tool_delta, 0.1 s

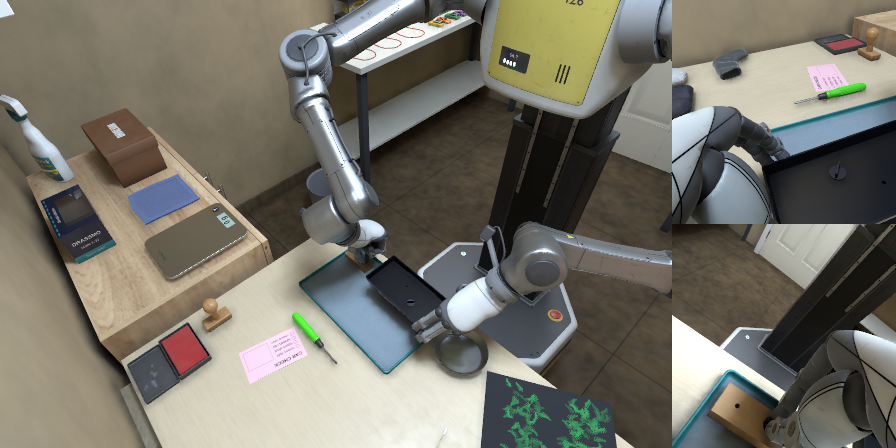R 7 742 638, -2 100 -1, 78 2 63, 0, tips 18 45 134, 18 59 135, 7 47 76, -11 43 68. L 143 718 456, -26 89 38, 77 -4 63, 82, tips 11 -2 134, 26 -100 135, 7 -100 135, -11 -47 60. Base. Camera 777, -6 70 71, 100 8 0

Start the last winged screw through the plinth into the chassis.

R500500496500500500501t501511495i502488496m500500498r500500498 L500500500500500500485t500468498i499516501m500515499r500501500 B500500500
